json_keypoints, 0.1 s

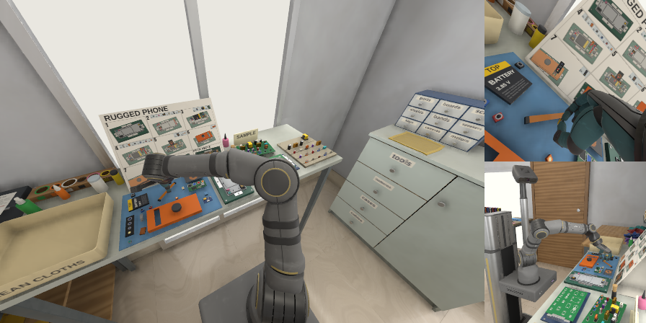R 515 179 880, 0 0 -100, 100 -7 0, 0, tips 15 29 91, 15 47 92, 6 37 57. Base. Camera 16 120 1351, 69 -35 -63, -46 -89 0
{"arm": {"points": [514.7, 178.7, 999.8, 505.0, 179.4, 879.8, 525.1, 178.1, 879.8], "thumb": [14.7, 29.2, 90.7], "index": [15.4, 46.5, 92.4], "middle": [5.6, 37.2, 57.1]}, "base": [0.0, 0.0, 0.000]}

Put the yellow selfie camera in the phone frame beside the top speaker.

{"arm": {"points": [526.8, 111.1, 1006.5, 516.5, 110.8, 886.5, 536.7, 109.6, 886.5], "thumb": [14.5, 32.3, 89.1], "index": [15.8, 43.7, 91.0], "middle": [5.6, 37.2, 57.0]}, "base": [0.0, 0.1, 0.000]}
